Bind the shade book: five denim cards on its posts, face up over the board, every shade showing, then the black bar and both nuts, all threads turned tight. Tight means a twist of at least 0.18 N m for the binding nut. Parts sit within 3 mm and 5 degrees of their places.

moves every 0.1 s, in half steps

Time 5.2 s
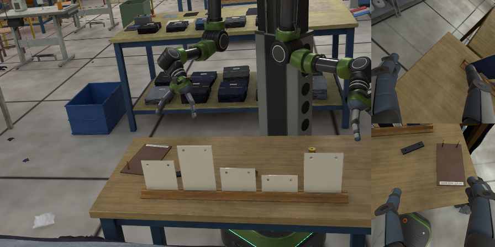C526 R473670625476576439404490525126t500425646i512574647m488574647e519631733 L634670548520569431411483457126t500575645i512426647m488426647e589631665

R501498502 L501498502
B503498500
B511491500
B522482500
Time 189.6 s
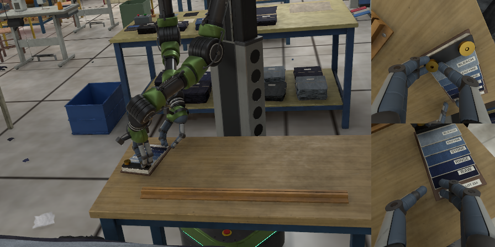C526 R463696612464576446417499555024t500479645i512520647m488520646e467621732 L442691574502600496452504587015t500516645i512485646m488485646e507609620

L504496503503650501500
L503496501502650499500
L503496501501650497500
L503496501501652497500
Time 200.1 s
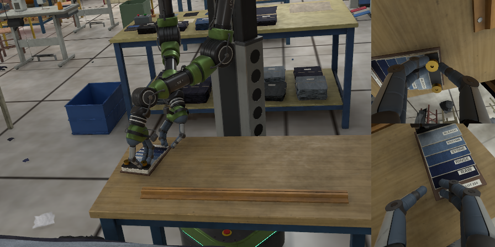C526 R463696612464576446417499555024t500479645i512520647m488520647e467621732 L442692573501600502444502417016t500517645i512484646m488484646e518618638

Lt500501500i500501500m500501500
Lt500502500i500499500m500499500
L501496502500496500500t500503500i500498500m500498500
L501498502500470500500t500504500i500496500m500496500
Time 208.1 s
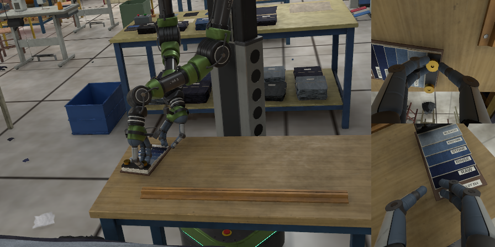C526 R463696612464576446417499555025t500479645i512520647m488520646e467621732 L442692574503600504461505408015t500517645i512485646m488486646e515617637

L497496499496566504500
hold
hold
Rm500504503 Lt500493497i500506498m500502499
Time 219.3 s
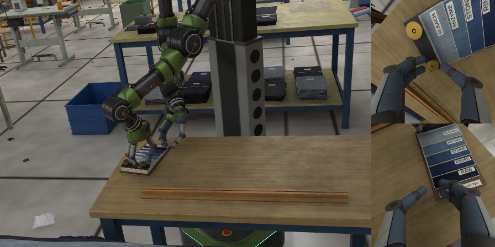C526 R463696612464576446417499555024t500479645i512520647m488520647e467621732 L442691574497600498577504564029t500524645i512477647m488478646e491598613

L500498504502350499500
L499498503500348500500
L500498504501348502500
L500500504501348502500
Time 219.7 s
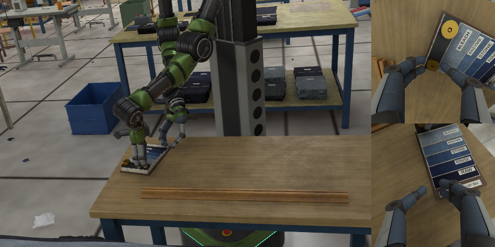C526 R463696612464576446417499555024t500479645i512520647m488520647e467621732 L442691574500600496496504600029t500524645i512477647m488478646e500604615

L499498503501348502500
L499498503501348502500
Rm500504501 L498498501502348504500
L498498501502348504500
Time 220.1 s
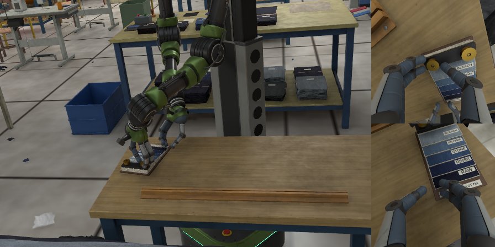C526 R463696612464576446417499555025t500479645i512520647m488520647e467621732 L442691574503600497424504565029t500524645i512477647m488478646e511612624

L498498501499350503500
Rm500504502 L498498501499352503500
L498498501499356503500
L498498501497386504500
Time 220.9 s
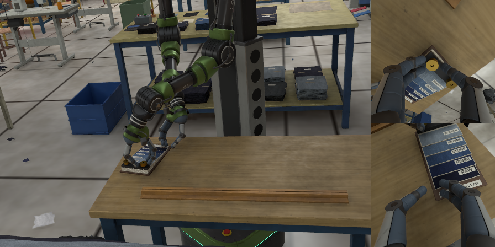C526 R463696612464576446417500555025t500479645i512520647m488520646e467621732 L442691574502600501408502461029t500524645i512477647m488478646e520617636

hold
hold
Lt500496500i500505500m500504500
hold
Rm500504503 Li500505500m500504500
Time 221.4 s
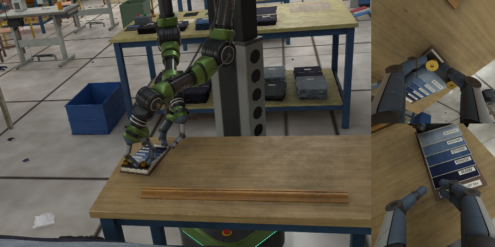C526 R463696612464576446417499555025t500479645i512520647m488520646e467621732 L442691574502600501408502461023t500520645i512481647m488480646e520617636

Lt500496500i500505500m500504500
Lt500496500i500505500m500504500
Li500501500m500504500
Lt500497499i500503499m500502499
Rm500504502 Lt500492497i500508497m500506498
Lt500488494i500512495m500509496
Lt500491496i500509496m500507497
L500498500t500490497i500510497m500508498
L500498500500504500500t500490497m500507498
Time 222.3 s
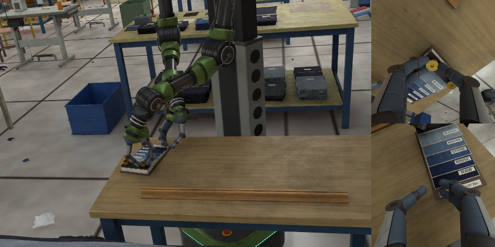C526 R463696612464576446417499555024t500479645i512520647m488520647e467621732 L442691574503600501408503461017t500517644i512484646m488484646e520617636

L500498500500516500500
L501498502500552500500
Rm500504501 L501498502500590500500
L501498502500618500500
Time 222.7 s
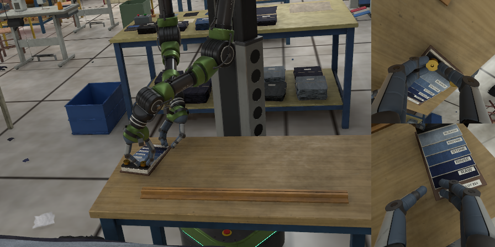C526 R463696612464576446417499555024t500479645i512520647m488520647e467621732 L442691574503600500402503481016t500517645i512483647m488485646e519617635

L499498503501632502500t500489496i500511496
L499498503501638502500t500488495i500512495m500508497
L502498504503640501500t500486494i500513495m500510496
L502498504503640501500i500514495
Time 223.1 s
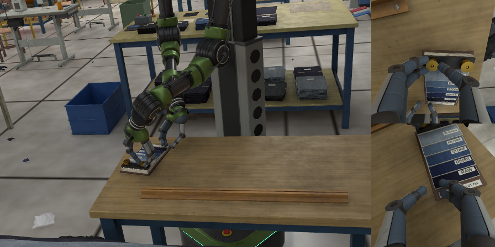C526 R463696612464576446417499555024t500479645i512520647m488520646e467621732 L442691574503600497413504549016t500517644i512484647m488485646e513614627

Rm500504502 L502498504503640501500
L502498504504640500500
L504496503504630498500
L502496504504594498500
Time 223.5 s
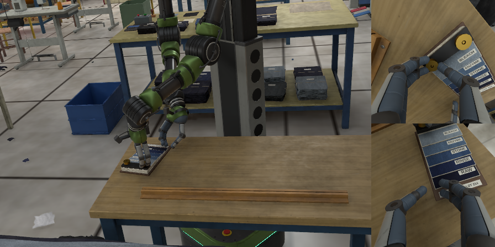C526 R463696612464576446417499555025t500479645i512520647m488520646e467621732 L442692574500600496469503595014t500516644i512485646m488486645e504607618

L501496502502554499500
L501496502502524499500
hold
Rm500504503
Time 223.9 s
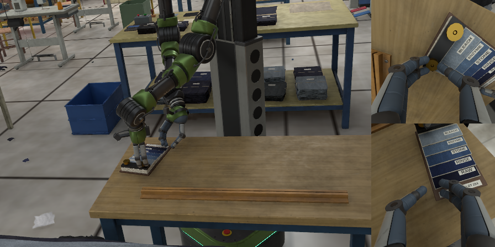C526 R463696612464576446417499555025t500479645i512520647m488520646e467621732 L442692574500600497492503600014t500516644i512484647m488486645e501604615

hold
Lt500491497i500510497m500505499
Lt500497499i500503499m500502499
Rm500504502 Lt500501500i500499500m500499500
L501498502500498500500t500502500i500498500m500498500
L501498502500486500500t500503500i500497500m500497500
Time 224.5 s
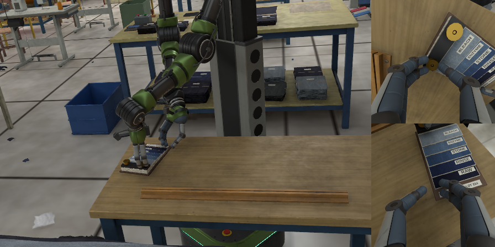C526 R463696612464576446417499555024t500479645i512520647m488520647e467621732 L442691574500600498492502600018t500518644i512482647m488485646e500604615

L501498502500448500500t500504500i500496500m500496500
L498498501498408501500
L500500500500376500500t500501500
L498500501500362500500t500501500i500498499m500497500
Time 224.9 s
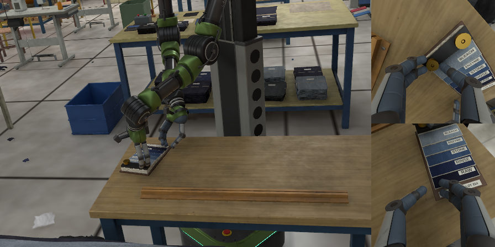C526 R463696612464576446417499555024t500479645i512520647m488520647e467621732 L442691574501600497456503590025t500522645i512479647m488481646e506608619

L500498500501356502500t500501500m500497500
L498498501501364502500t500502501
Rm500504501 L499498503499402503500i500499500m500498501
L497498504499444503500
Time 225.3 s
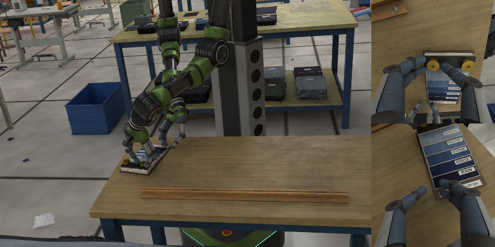C526 R463696612464576446417499555025t500479645i512520647m488520647e467621732 L442691574503600499408503539028t500523645i512477646m488478646e514614628

hold
hold
hold
Rm500504502
Lm500501500
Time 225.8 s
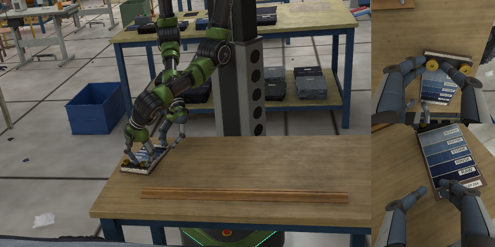C526 R463696612464576446417499555025t500479645i512520647m488520646e467621732 L441691574502600499404502529029t500524645i512477646m488478647e516615630

Lt500496499i500502500m500503499
Lt500497500i500503500m500502500
Lt500497499i500502499m500503499
Lt500501500i500499500m500499500
Lt500497499i500502499m500503499
Rm500504503 Lt500500501i500501501m500500501
L501504502
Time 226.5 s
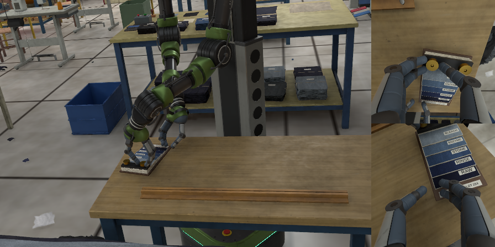C526 R463696612464576446417499555025t500479645i512520647m488520646e467621732 L441691574502600499404502529023t500520645i512480646m488481646e516615630

L499508503i500500501
Rm500504502 L499508503
Lt500501500
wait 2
Lt500497501i500505500m500506500
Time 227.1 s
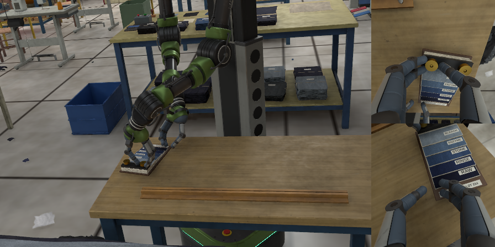C526 R463696612464576446417499555024t500479645i512520647m488520647e467621732 L441692574502600499404502529023t500520645i512480647m488480647e515615630

hold
Lt500496501i500506500m500506500
L503504501t500495500i500500499m500501499
Lt500492497i500508497m500509497
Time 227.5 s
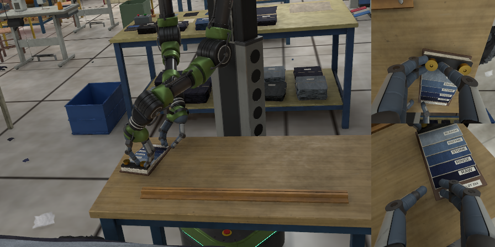C526 R463696612464576446417499555024t500479645i512520647m488520647e467621732 L441691574502600499404502529019t500517646i512481647m488481648e515615629

Lt500481491i500517493m500518493
Lt500476487i500522491m500523490
Lt500474486i500524490m500525489
Lt500474486
Lt500473485i500525489m500525489
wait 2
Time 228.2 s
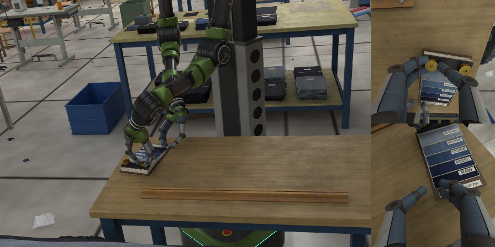C526 R463696612464576446417499555024t500479645i512520647m488520647e467621732 L441692574502600499404502529014t500515644i512483647m488484647e515615630

L503502501500532500500
L503502501500564500500
L503502501500592500500
L503502501500604500500
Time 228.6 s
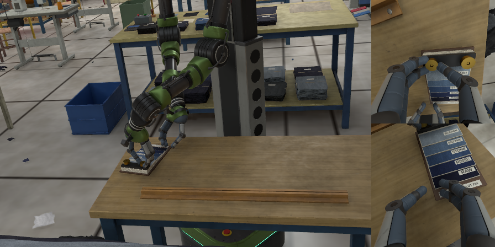C526 R463696612464576446417499555024t500479645i512520647m488520647e467621732 L441692575502600498418503557013t500515644i512483647m488486646e513613627

Rm500504501 L501502502502608499500
L503502501502610499500
L503502501502610499500i500526488m500521490
L503500501502610499500
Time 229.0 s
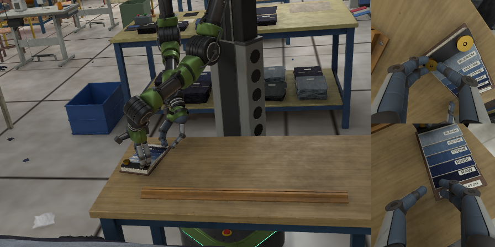C526 R463696612464576446417500555025t500479645i512520647m488520646e467621731 L442692575501600497462504592012t500514644i512483646m488486646e506608619

L502500499502610499500
L502500499502610499500
L502500499502610499500
L500500500502610499500
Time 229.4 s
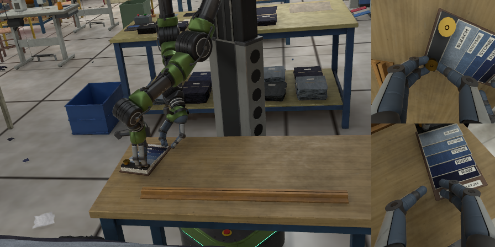C526 R463696612464576446417500555025t500479645i512520647m488521646e467621731 L442692575499600496519504598012t500515644i512484646m488487646e498602614

Rm500503502 L500500500502612499500t500472485i500526488
L500500500502612499500
L500500500502612499500
L501500502501606497500
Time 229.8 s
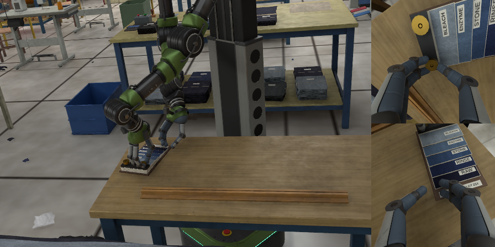C526 R463696612464576446417499555025t500479645i512520647m488520646e467621732 L442692574497600498569504572012t500515644i512483646m488488646e491597612

Rm500503502 L501500502501578497500
L501500502501548497500
hold
hold
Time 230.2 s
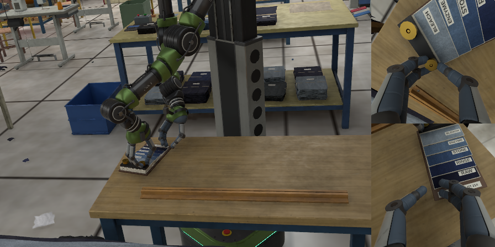C526 R463696612464576446417500555024t500479645i512520647m488518646e467621732 L442692575497600500585502553014t500516645i512482646m488488646e488595613

L504500500
Rm500506503
Lt500478489i500521492m500514494
Rm500507503 Lt500492497i500508498m500505498
Lt500501500i500499500m500499500
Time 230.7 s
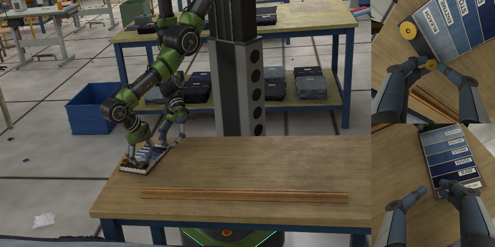C526 R463696612464576446417500555024t500479645i512520647m488518647e467621732 L442692575497600500585502553015t500516645i512481647m488487646e488595613

Lt500502500i500498500m500498500
Rm500507502 Lt500503500i500498500m500497500
Rm500507502 Lt500504500i500497500m500496500
Rm500507502 Lt500505500i500496500m500491500
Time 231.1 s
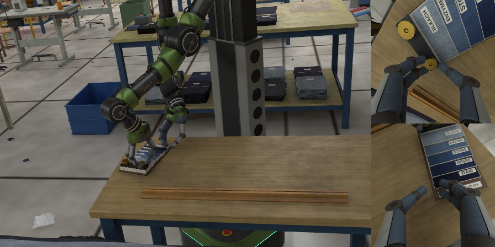C526 R463696612464576446417500555024t500479645i512520647m488519647e467621732 L442692574497600499586503550022t500520645i512478646m488484646e488596614

Rm500507502 Lt500504500i500496500m500490500
Rm500508502 Lt500503500i500496500
Lm500497500
Li500497501m500501501
Li500497501
hold
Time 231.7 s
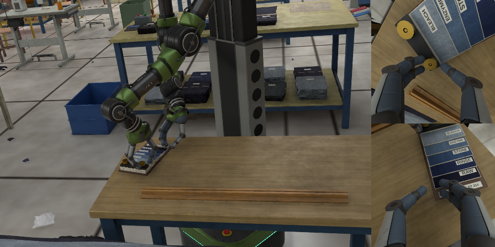C526 R463696612464576446417500555024t500479645i512520647m488520646e467621732 L442692574498600499587503550030t500524645i512476646m488477647e488596614

Li500497501m500501500
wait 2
Rm500508503 L501496502500498500500
L501492502500490500500
L501492502498454501500i500498501
L499494503498416501500i500502501
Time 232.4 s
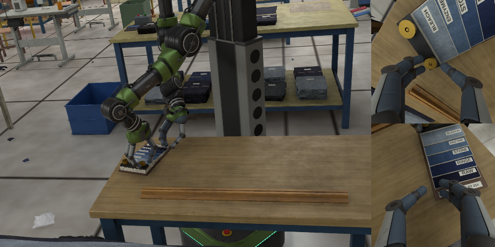C526 R463696612464576446417500555024t500479645i512520647m488520646e467621732 L442692574498600499583503555031t500524645i512473647m488477647e489596614

L499496503498384501500i500503500
L500498504500368500500
L500498504503364501500i500503499
L500498504503362501500
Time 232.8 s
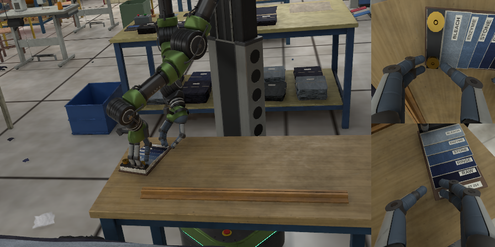C526 R463696612464576446417500555024t500479645i512520647m488520646e467621732 L442691574499600496533504594030t500524645i512476647m488477647e495600613

L500498504501362502500
L499498503501360502500
L499498503501360502500
Rm500509503 L499498503501360502500
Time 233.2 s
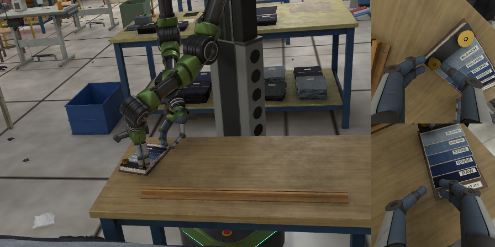C526 R463696612464576446417500555024t500479645i512520647m488520646e467621732 L441691574501600496460504592029t500524645i512477647m488477647e505608619

L499500503501360502500
L499498503501368502500t500500501
L499498503501402502500
hold
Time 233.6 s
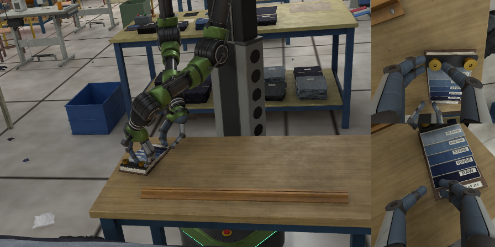C526 R463696612464576446417500555024t500479645i512520647m488520647e467621732 L441691574503600499410503544030t500525646i512477647m488477647e514614628

L498498501499476503500
hold
hold
hold
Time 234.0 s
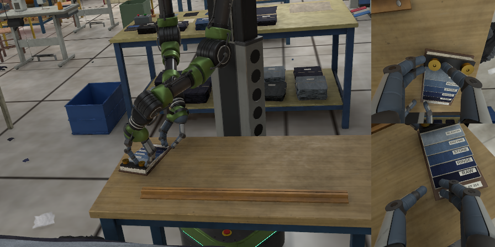C526 R463696612464576446417500555024t500479645i512520647m488520647e467621732 L441691574502600499406502534030t500524646i512477647m488477647e515615629

Lt500497500i500503500m500503500
Lt500495498m500503499
Lt500492498i500505499m500505499
Lt500491497i500505498m500506498
L501500502t500499500i500500501m500500501
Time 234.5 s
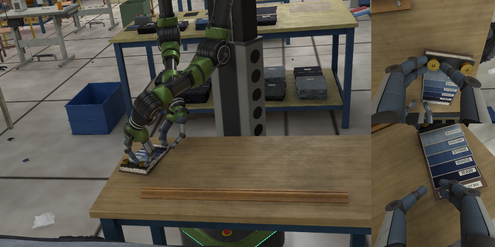C526 R463696612464576446417500555024t500479645i512520647m488520647e467621732 L441691574502600499406502534021t500520645i512481646m488482646e515615629

L497504504i500499501m500498501
L493508504i500498501
Lt500502501m500499500
Lt500501501
